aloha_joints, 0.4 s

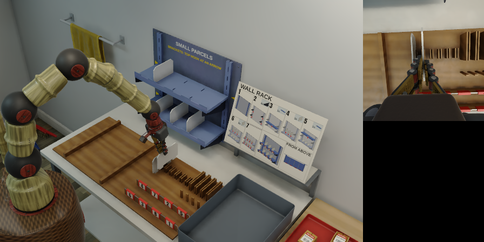R joints -8 9 42 90 10 24 -25, 621 105 152, 24 11 -97, 41 -91 0, 3. Torso joints 259. Camera 93 -1260 1425, 33 73 -60, 91 -41 1
[-0.142, 0.152, 0.737, 1.576, 0.176, 0.426, -0.431, 0.02, 0.259]

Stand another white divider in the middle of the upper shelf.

[-0.167, 0.067, 0.643, 1.584, 0.117, 0.599, -0.343, 0.00, 0.259]
